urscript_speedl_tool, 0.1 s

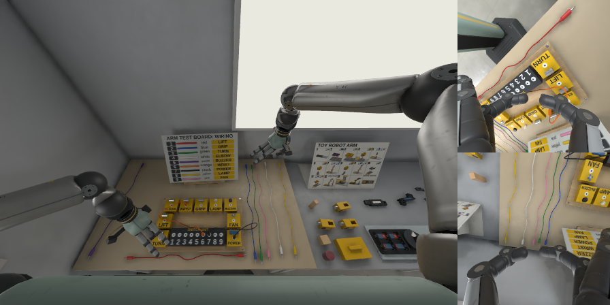R 215 556 463, 0 100 0, -97 0 -25, 16, tips 0 -18 129, 23 103 129, 0 16 130, -23 103 129. L -307 667 168, 16 98 -7, -70 16 69, 16, tips 0 18 129, 23 -100 132, 0 -16 131, -23 -100 132. Base. Head 0 49. Camera 843, 0 75 66, 100 0 0

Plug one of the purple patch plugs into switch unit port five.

speedl(in_tool([0.000, 0.000, 0.000, 0.02, 0.00, 0.00]), a=5) # right
rq_move(222) # right
set_thumb([0.000, 0.000, 0.000]) # right
set_index([0.000, 0.000, 0.000]) # right
set_middle([0.000, 0.000, 0.000]) # right
set_ring([0.000, 0.000, 0.000]) # right
speedl(in_tool([0.205, 0.182, -0.021, -0.05, 0.23, -0.08]), a=5) # left
rq_move(222) # left
set_thumb([0.000, 0.000, 0.000]) # left
set_index([0.000, 0.000, 0.000]) # left
set_middle([0.000, 0.000, 0.000]) # left
set_ring([0.000, 0.000, 0.000]) # left
set_base([0.000, 0.000, 0.00])
set_head([0.00, 0.00])
